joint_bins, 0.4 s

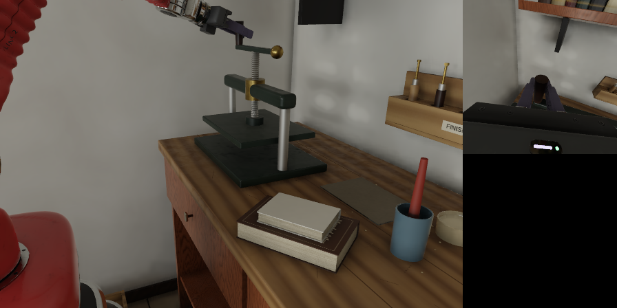R joints -43 32 75 -79 26 -92, 736 506 376, 90 25 -35, 27 -96 0, 26. Camera 220 -594 429, 36 86 -35, 92 -39 -1

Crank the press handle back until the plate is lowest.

147 160 74 175 132 75 44
